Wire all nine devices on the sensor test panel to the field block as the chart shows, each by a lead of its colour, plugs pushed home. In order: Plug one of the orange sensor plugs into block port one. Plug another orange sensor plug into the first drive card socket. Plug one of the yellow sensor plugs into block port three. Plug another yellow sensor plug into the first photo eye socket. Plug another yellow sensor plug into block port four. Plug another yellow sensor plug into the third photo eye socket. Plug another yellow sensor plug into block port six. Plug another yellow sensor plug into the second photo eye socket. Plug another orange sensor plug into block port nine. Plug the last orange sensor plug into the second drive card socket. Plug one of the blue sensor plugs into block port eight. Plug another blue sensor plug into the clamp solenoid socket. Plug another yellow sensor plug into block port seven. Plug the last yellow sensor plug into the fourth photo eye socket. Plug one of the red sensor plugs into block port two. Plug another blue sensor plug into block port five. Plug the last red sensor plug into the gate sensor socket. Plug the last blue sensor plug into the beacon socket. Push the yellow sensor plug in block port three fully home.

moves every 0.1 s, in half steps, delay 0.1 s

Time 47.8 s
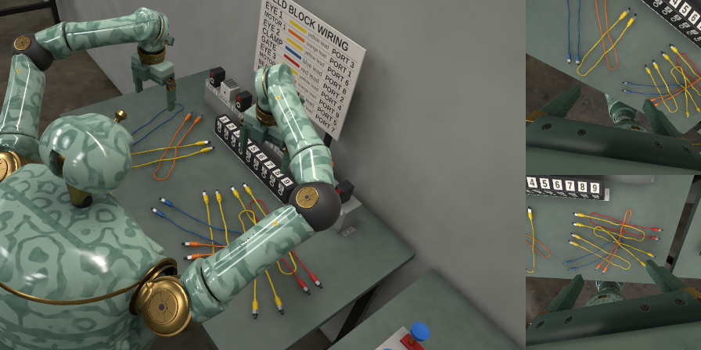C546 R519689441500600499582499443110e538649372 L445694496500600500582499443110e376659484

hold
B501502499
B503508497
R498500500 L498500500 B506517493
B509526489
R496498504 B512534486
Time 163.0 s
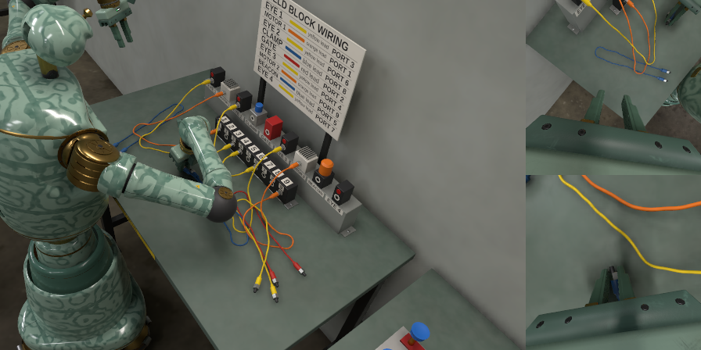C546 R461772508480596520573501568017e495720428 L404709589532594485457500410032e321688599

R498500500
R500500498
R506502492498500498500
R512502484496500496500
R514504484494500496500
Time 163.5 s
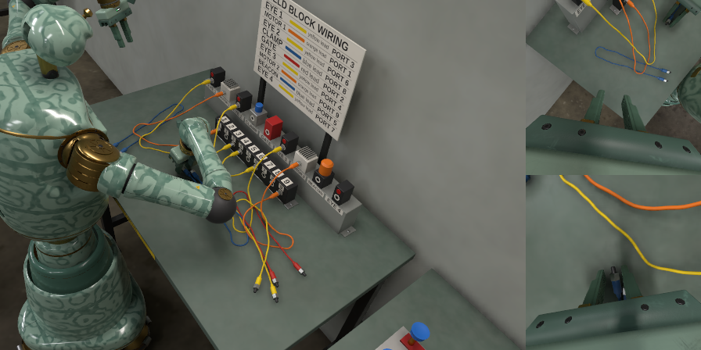C546 R461772508480596519573502568028e495720428 L404709589532594485457500410032e321688599

R512508486496500496500
R508508490496500496500
hold
hold
hold
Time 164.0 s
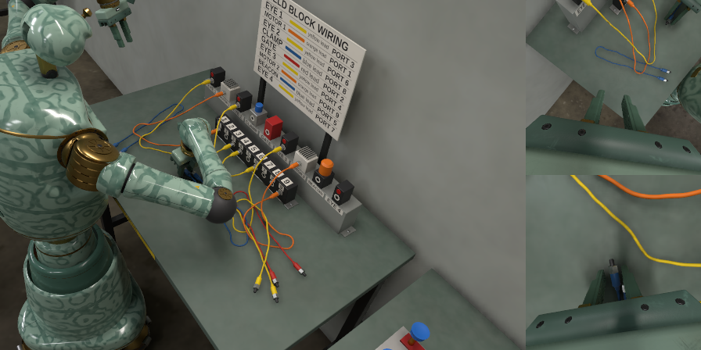C546 R463772506483597517573501569028e496719427 L404709589532594485457500410032e321688599

hold
hold
R504506496
R506502494
R510496492500500500500
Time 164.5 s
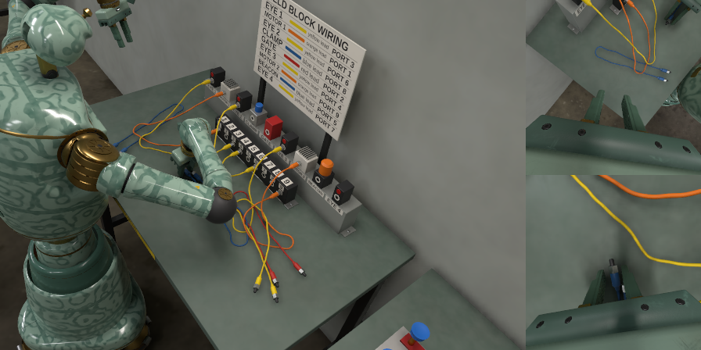C546 R463772505483597517573501569028e496719427 L404709589532594485457500410032e321688599

R512496488
R510498486
R506504490
R502508496
R500508500
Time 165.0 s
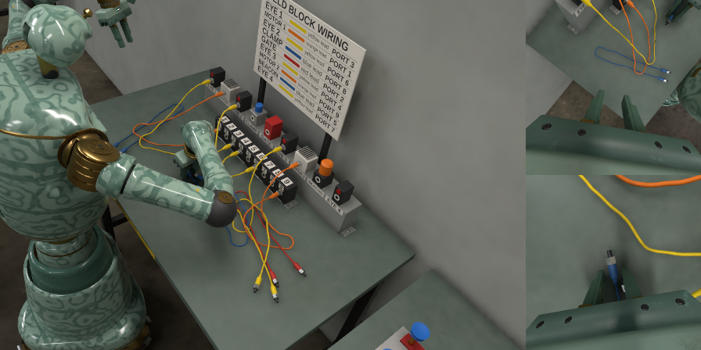C546 R466772503483597517573501569028e496719423 L404709588532594485457500410032e321688599

hold
hold
hold
R500506500498500500472
hold
hold
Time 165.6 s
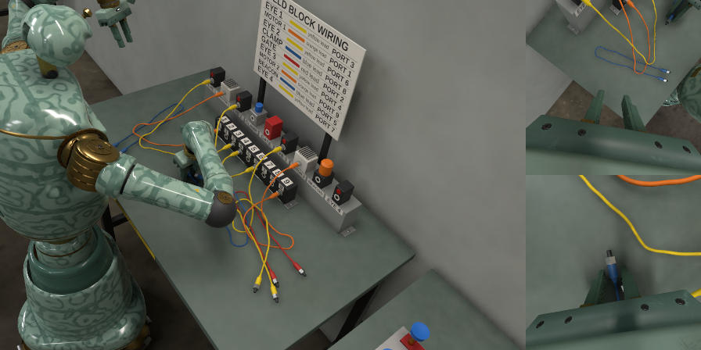C546 R466772503483597517573500569026e496719423 L404709588532594485457500410032e321688599

hold
hold
hold
R498470498500502500500
R504432496500508500500
R528404488500528500500
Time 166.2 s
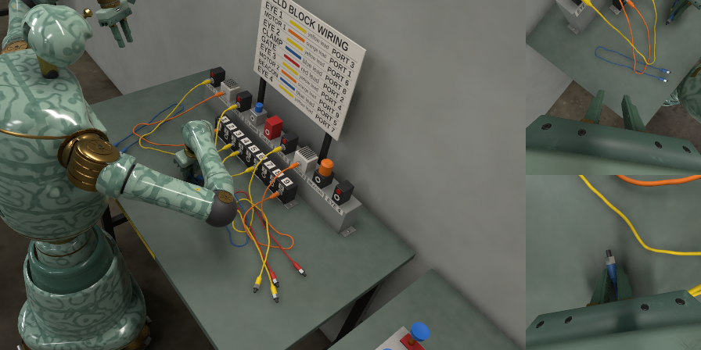C546 R466771503483597517573501568013e496717423 L404709589531594485457500410032e321688599

R552404474500550500500
R576430462500572500500
R590460456500586500500
R594472452500592500500
R592472448500592500500
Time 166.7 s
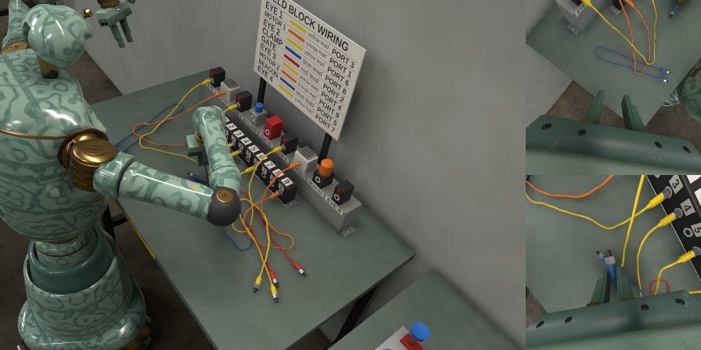C546 R481751496494597523597500523013e497703411 L404709588532594485457500410032e321688599

R586466444500592500500
R586464444500592498500
R590484450500590498500
R592516462500582500500
R584560486500558500500
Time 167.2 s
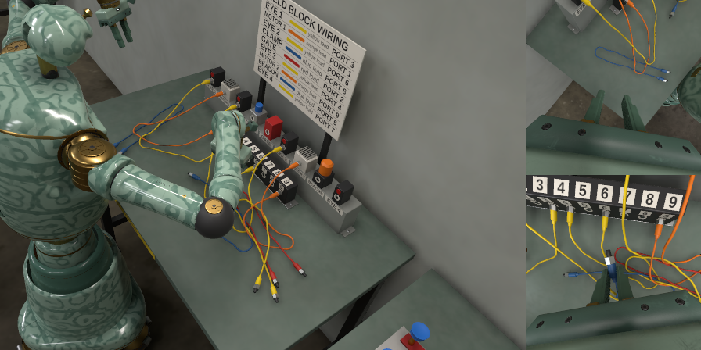C546 R506744482514597520581500442013e493696398 L404709588532594485457500410032e321688599

R568590510498532498500
R546590518
R528570518500502498500
R514544512502500498500
R506524508
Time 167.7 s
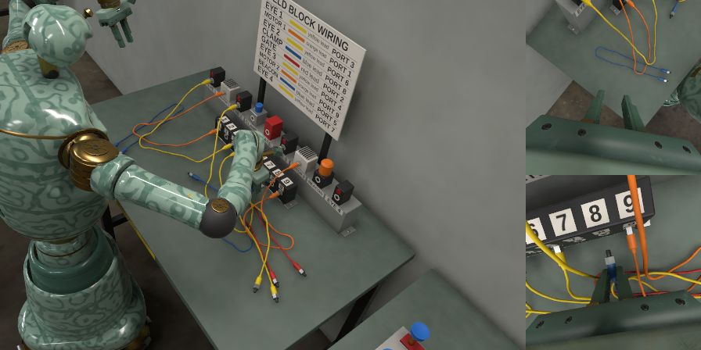C546 R522763483518597514560500420013e495704404 L405709589531594486457500410032e321688599

R500510504
hold
hold
hold
hold
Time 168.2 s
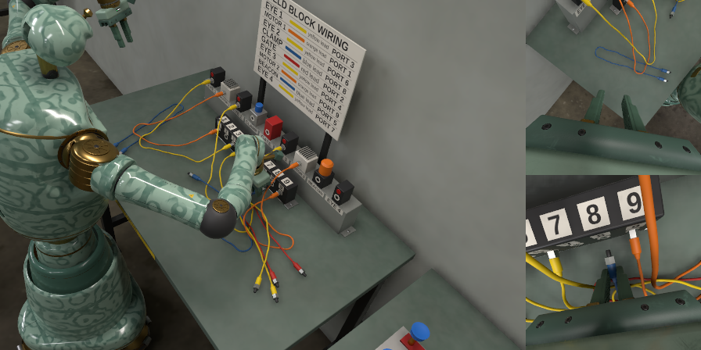C546 R523766484519597515560500420013e495705405 L404709589532594485457500410032e321688599

R508500506500498500500
R516500512502496498500
R514498512
R506498506
hold
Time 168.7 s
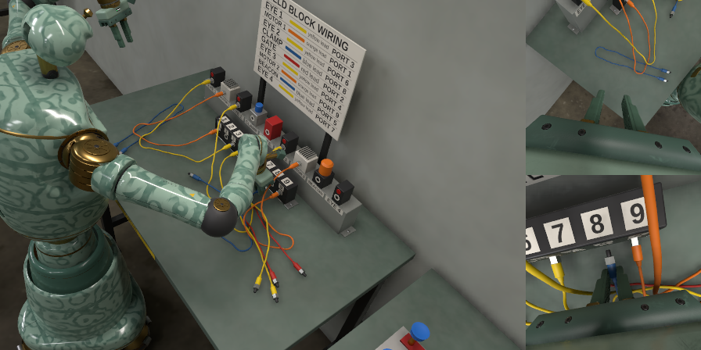C546 R525766486519597516562500421013e496706407 L404709589531594485457500410032e321688599

hold
hold
R506498504
R512496508500502500500
R516496512
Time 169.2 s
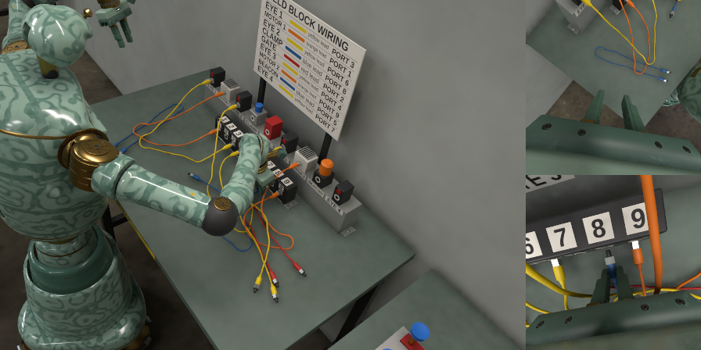C546 R526766487519597516562500421013e496706407 L404709588532594486457500410032e321688599

R518498514
R520498514
hold
hold
R502502500
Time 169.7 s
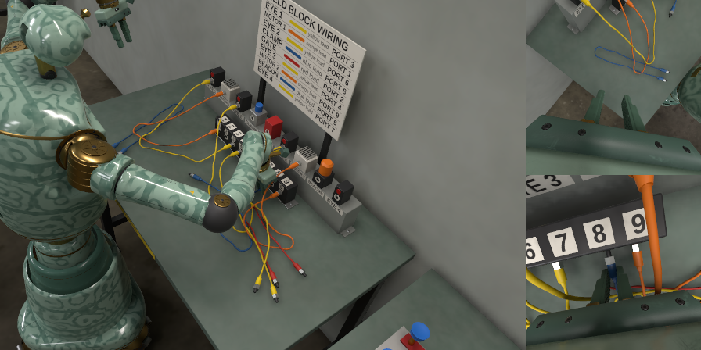C546 R527766487517598514561500421013e496706410 L404709588532594486457501410032e321688599

R488502490
R486502490
hold
hold
hold
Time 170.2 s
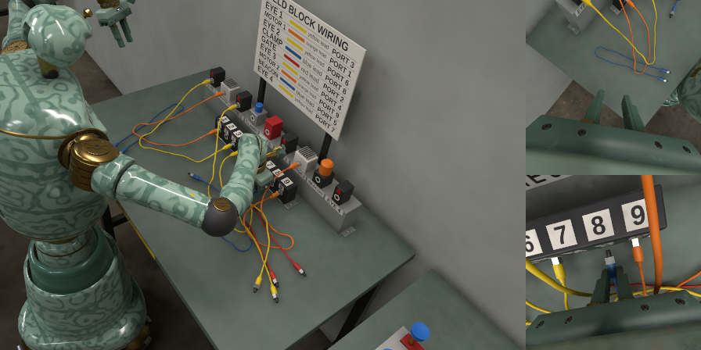C546 R525766486520597516561500421013e496706407 L404709589532594486457500410032e321688599

hold
hold
hold
hold
R494496496
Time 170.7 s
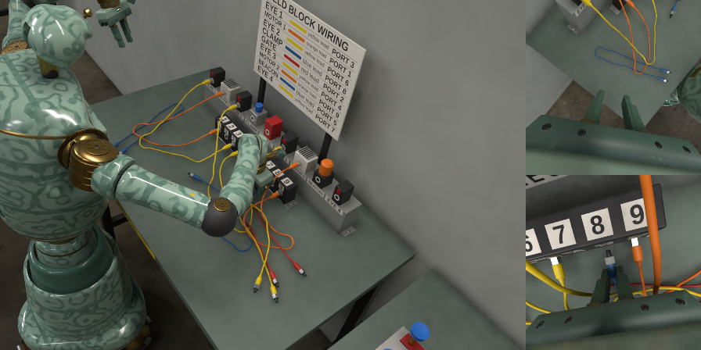C546 R525766486520597516561500421013e495706407 L404709588532594485457500410032e321688599

R492494494
R498492496
R504494502
R508496506
R508498508
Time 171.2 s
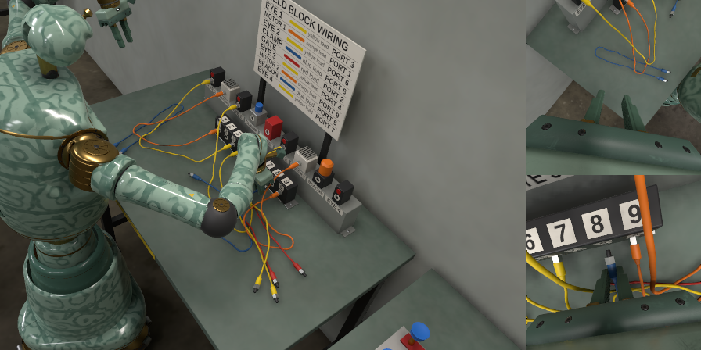C546 R525765485519597515561500421013e495705406 L404709588532594485457500410032e321688599

R512498510
R516498512
R512500508
R510500506
hold
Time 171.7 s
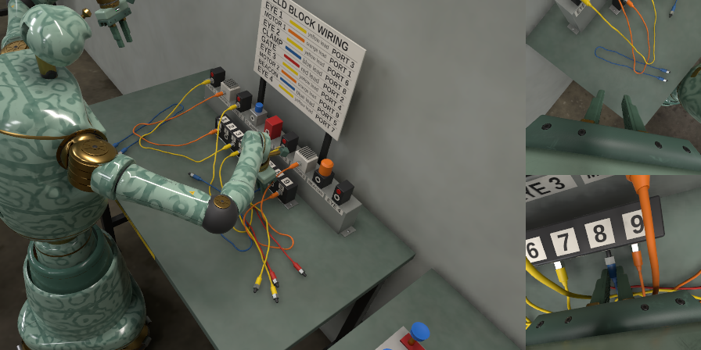C546 R527765487519597515561500421013e496705409 L404709588532594486457501410032e321688599

hold
R510500506500500498500
R516498512496500504500
R520496516496500506500
R522500518506500492500
R522506516516500480500
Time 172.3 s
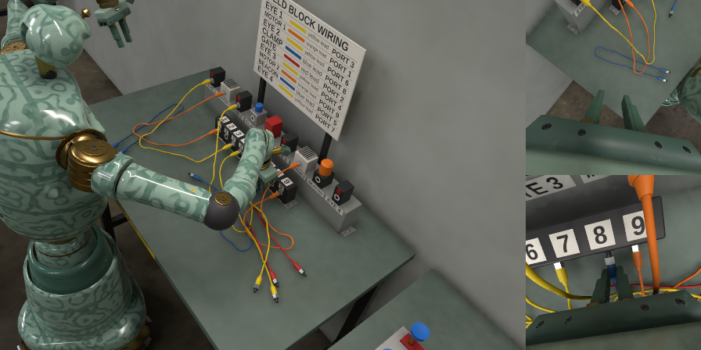C546 R527764487514598511562500421013e497705412 L404709588532594486457501410032e321688599

R516500512512500486500
R512494508502500498500
R510492510498502502500
R510494510
hold
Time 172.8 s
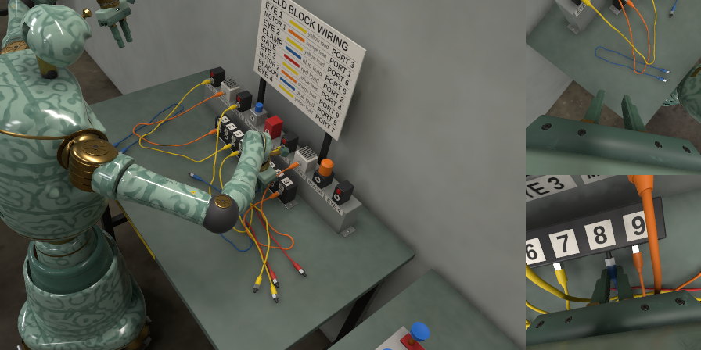C546 R527765487518597514561500421013e496706410 L404709588532594486457501410032e321688599

hold
R498498502
R488500494
R486502492
L498498498
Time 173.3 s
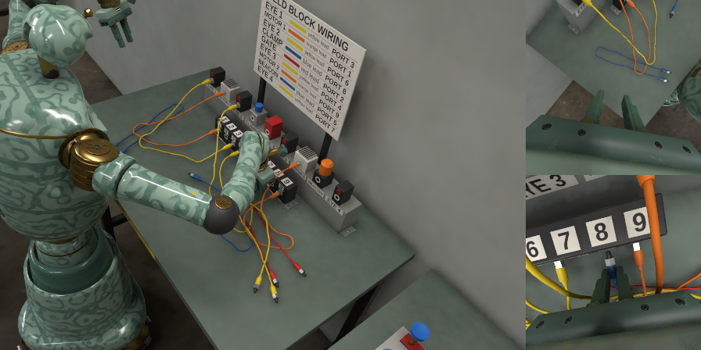C546 R526765487520597515561500421013e496706408 L405709589531594485457500410032e321688599

hold
hold
hold
hold
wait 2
R502498500500498500500
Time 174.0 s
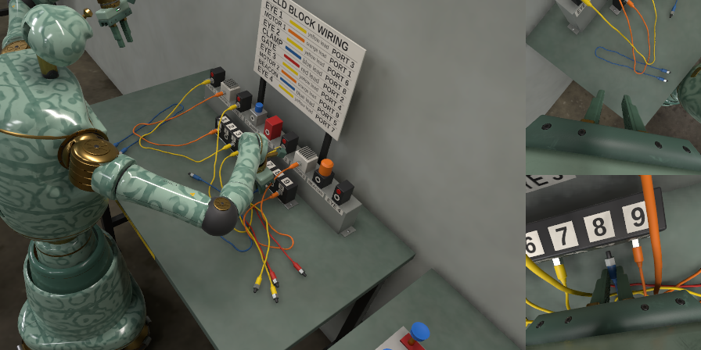C546 R525765486520597515561500421013e496706407 L404709588532594485457500410032e321688599

R504498498
R506498500
R508498504
R514498510
R516498514
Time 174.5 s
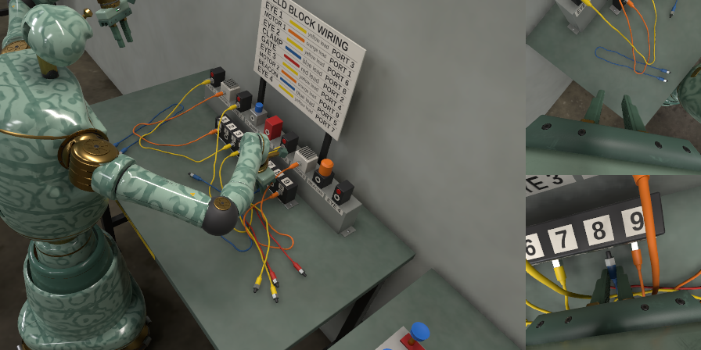C546 R527765486519597515562500421013e496706408 L404709588532594486457500410032e321688599

R514498512
hold
hold
R500500498
R488500490
